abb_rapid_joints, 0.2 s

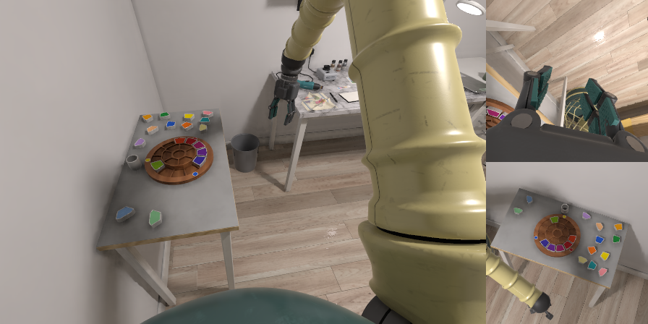R joints 133 9 -14 83 11 -57 32, 814 -409 118, -8 13 -99, -82 -57 0, 62. Torso joints 537. Base. Camera 124 -24 609, 68 -22 -70, -30 -95 0
MoveAbsJ [132.9,9.4,-13.5,82.9,11.1,-57.0,32.3], vmax, fine, tool0;
g_MoveTo 62.4;
Set_torso [536.5];
Set_base [0.0,0.0,0.0];

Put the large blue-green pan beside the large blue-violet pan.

MoveAbsJ [132.9,9.3,-13.6,82.8,11.1,-57.1,32.3], vmax, fine, tool0;
Set_base [38.3,0.0,0.0];
